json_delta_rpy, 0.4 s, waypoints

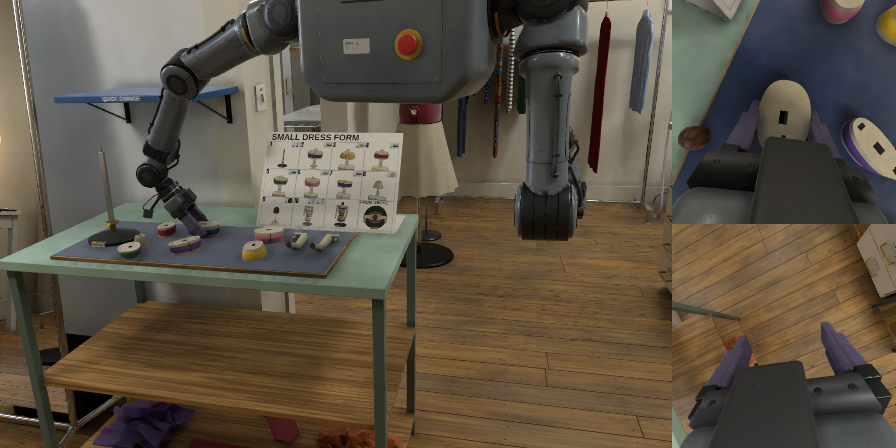R 429 -220 923, 50 0 -87, 0 -100 0, 94. L 169 684 831, 28 -53 -80, -88 -47 0, 59. Base. Camera -1004 -450 1327, 82 49 -30, 50 -87 -4

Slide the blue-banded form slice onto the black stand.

{"right": {"position": {"x": 0.0, "y": -0.6, "z": 0.3}}, "left": {"position": {"x": 0.0, "y": 0.0, "z": 15.0}, "rotation": {"roll": -0.4, "pitch": 0.2, "yaw": 0.7}, "grip": 0.52}, "base": {"forward": 0.1, "left": 0.0, "turn_left": 0.0}}
